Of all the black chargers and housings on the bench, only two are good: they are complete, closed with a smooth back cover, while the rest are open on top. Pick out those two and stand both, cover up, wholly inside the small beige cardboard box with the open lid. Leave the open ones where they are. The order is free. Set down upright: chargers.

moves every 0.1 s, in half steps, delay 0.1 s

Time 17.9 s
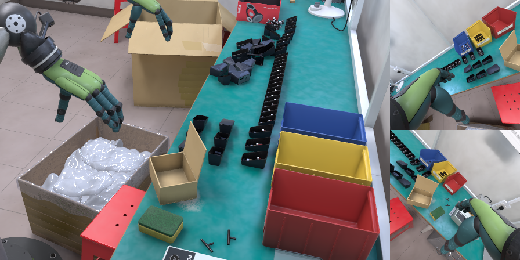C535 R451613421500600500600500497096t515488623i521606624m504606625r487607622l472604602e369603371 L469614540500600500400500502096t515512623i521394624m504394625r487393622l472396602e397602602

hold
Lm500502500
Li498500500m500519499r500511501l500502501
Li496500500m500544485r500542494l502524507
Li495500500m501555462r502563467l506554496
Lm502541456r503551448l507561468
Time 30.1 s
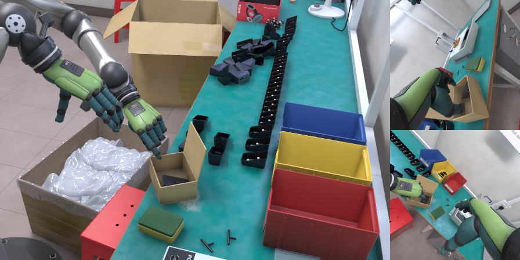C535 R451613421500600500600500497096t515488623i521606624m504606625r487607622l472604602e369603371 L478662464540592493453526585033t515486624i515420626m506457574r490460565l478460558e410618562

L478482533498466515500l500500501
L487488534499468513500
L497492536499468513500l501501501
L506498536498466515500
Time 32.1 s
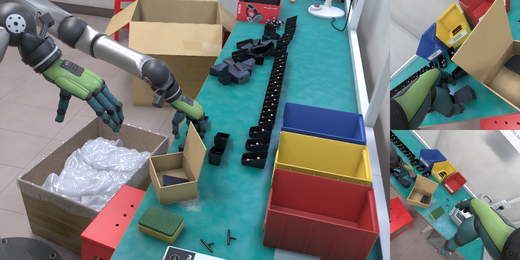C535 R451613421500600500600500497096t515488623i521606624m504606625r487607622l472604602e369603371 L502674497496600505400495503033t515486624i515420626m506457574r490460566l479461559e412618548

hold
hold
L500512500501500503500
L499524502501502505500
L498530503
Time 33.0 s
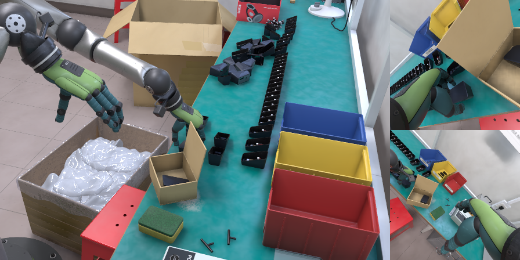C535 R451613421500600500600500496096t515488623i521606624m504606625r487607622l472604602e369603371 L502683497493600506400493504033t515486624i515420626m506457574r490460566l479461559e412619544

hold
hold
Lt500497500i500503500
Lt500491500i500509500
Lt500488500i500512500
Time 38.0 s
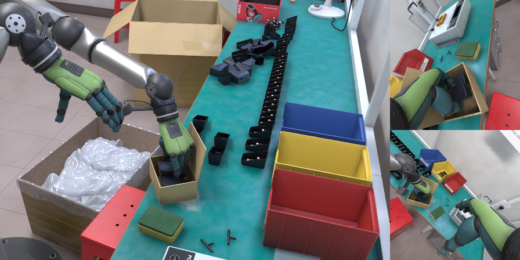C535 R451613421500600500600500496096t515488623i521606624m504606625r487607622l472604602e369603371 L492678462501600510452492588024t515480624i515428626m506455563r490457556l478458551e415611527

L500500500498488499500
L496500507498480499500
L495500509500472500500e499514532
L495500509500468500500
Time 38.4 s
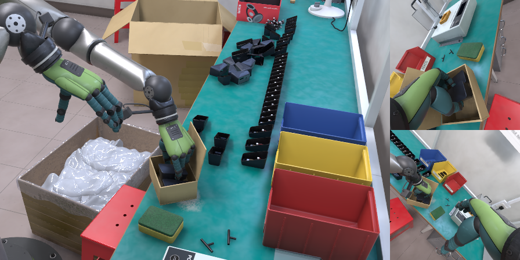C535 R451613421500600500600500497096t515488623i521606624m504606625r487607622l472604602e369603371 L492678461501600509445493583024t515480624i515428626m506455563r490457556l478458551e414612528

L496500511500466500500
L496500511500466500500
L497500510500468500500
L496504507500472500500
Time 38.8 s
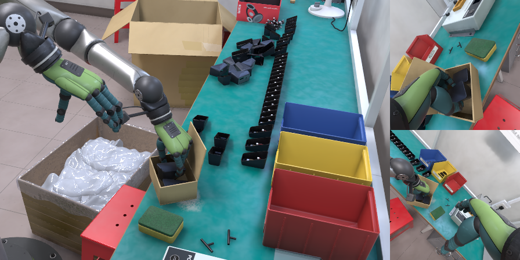C535 R451613421500600500600500497096t515488623i521606624m504606625r487607622l472604602e369603371 L491678464498600509423493564024t515480624i515428626m506455563r490457556l478458551e413616534

L497506505500480500500
L498512503500490500500
L499518502
L500520500
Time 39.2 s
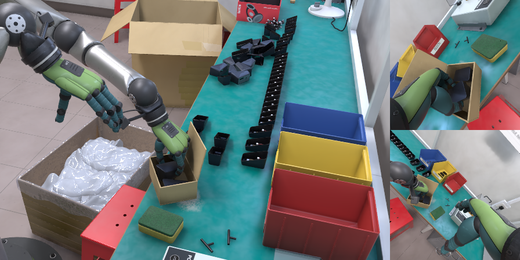C535 R451613421500600500600500496096t515488623i521606624m504606625r487607622l472604602e369603371 L490679465497600509416493554024t515480624i515428626m506455563r490457556l478458551e412617534

L500518500
L500512500
L500504500
hold
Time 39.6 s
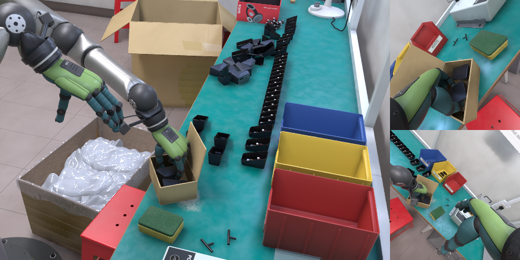C535 R451613421500600500600500497096t515488623i521606624m504606625r487607622l472604602e369603371 L490683465497600509416493554024t515480624i515428626m506455563r490457556l478458551e412618533

hold
Lt499491498i501509498
Lt500497500i501503500
Lt500501500i500499500
Lt500501500i500499500
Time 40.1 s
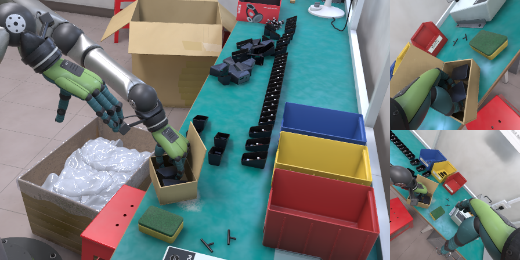C535 R451613421500600500600500497096t515488623i521606624m504606625r487607622l472604602e369603371 L490683465497600509416493554024t514481624i515428626m506455563r490457556l478458551e412618533

Lt501502500i500498500
Lt500501500
L500498500
L500486500t500499500i500499500m500501502r500501502l500501501
L500468500t500498500m500501506r500502504l500502503
L499448502r500501503l500501502
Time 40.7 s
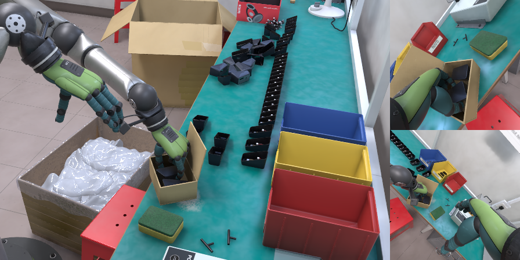C535 R451613421500600500600500497096t515488623i521606624m504606625r487607622l472604602e369603371 L490682465497600509416493554028t515483625i515426626m506455563r490457556l478458551e412618533

L495432501t500501500i500498500m500501505
L482422510t500508500i500492500m500500504r500500502l500500502e514484543
L466418517t500513500i500487500m500500504l501502503
L459420522t500512500i500488500m500500504l501502504
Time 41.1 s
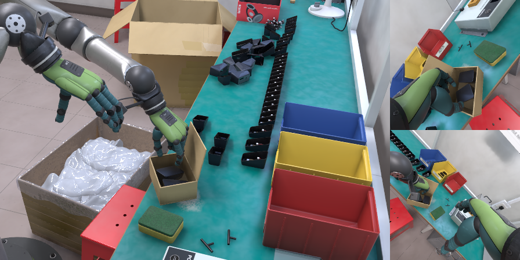C535 R451613421500600500600500497096t515488623i521606624m504606625r487607622l472604602e369603371 L488665466498600509416493554033t515486625i515420626m506456571r490459560l478460554e415615543

L456422523501500503500r500500502
L458426524
L462436521r500500502l500500502
L472452516r500500502
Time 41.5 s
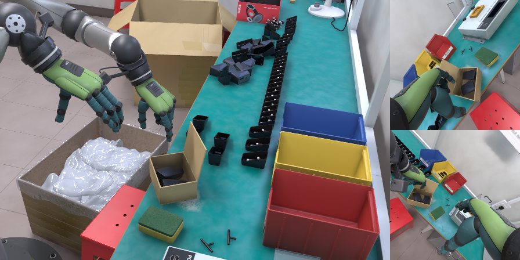C535 R451613421500600500600500497096t515488623i521606624m504606625r487607622l472604602e369603371 L478649471498600509416493554047t515495625i515411626m506457574r490459562l479461558e415613553

L483470509
L491486504r500500502
L497494501
L500498500r500501501
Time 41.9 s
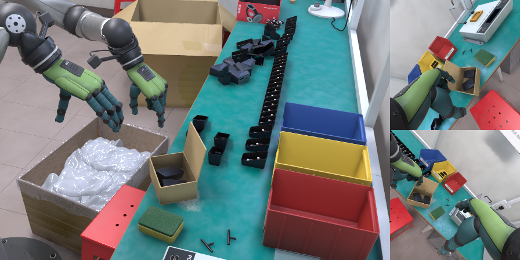C535 R451613421500600500600500496096t515488623i521606624m504606625r487607622l472604602e369603371 L475643473497600509416493554047t515496625i515411626m506457574r490459565l478461559e415612555

Lr500501501
hold
hold
hold
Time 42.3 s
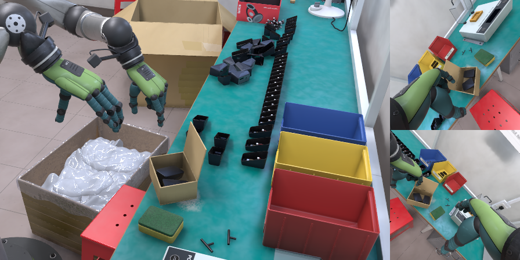C535 R451613421500600500600500496096t515488623i521606624m504606625r487607622l472604602e369603371 L475643473497600509416493554047t515496625i515411626m506457574r490460566l478461559e415612555

hold
hold
hold
hold
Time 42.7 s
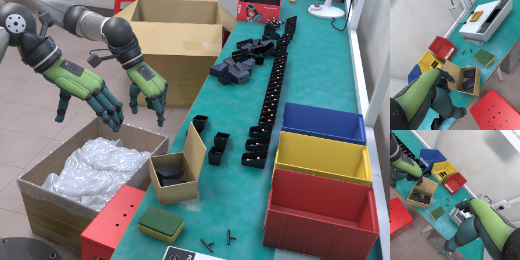C535 R451613421500600500600500497096t515488623i521606624m504606625r487607622l472604602e369603371 L475643473497600509416492554047t515496625i515411626m506457574r490460566l478461559e415612555

done
